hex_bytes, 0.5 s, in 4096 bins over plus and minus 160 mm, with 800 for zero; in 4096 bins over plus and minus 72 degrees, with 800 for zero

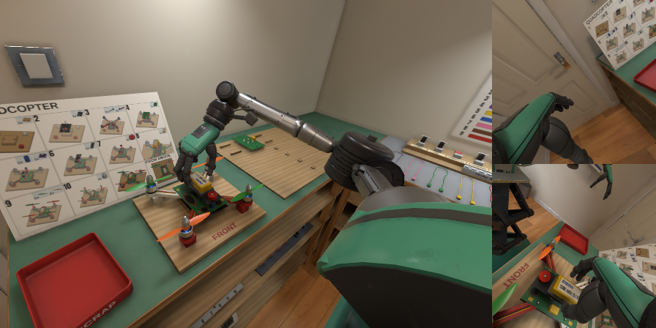R -92 321 443, 1 100 -1, -72 0 -70, 51, tips 15 15 124, 24 80 125, 6 82 125, -10 40 65, -21 39 59. L -464 218 -37, -1 100 1, 71 1 -71, 96, tips 15 12 123, 21 -106 124, 4 -106 125, -13 -107 122, -28 -104 102. Base. Head -46 26. Camera 1304, 5 52 85, 99 -10 0

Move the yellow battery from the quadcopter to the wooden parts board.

80580285C8008008006CA80080C8007F47F08008007EB800800800800800800800800800800800800800000800800800800800800800800800800800800800800800800800800800800
